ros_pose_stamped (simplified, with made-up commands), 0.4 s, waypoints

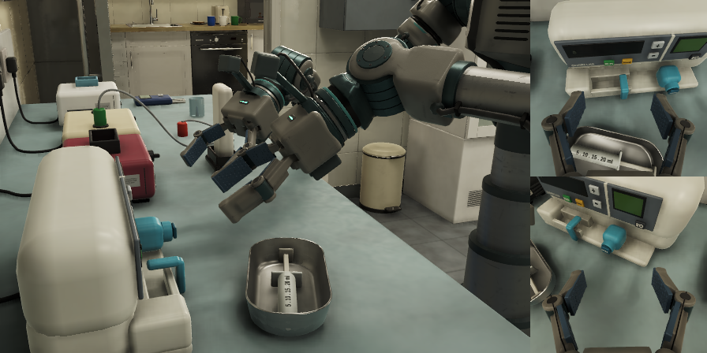R 584 84 987, 66 52 -54, 62 -79 0, 80. L 581 278 1012, 81 -1 -58, -1 -100 0, 80. Base. Camera 640 830 1225, -18 -93 -33, -98 19 0
right_pose: {position: {x: 0.5839, y: 0.0838, z: 0.9870}, orientation: {x: -0.830, y: -0.285, z: -0.452, w: 0.156}}
right_gripper: {position: 0.0798}
left_pose: {position: {x: 0.5806, y: 0.2782, z: 1.0119}, orientation: {x: 0.890, y: -0.003, z: 0.456, w: 0.002}}
left_gripper: {position: 0.0800}
base: {forward: 0.0000, left: 0.0000, turn_left: 0.000}

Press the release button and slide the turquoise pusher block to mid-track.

finished: true
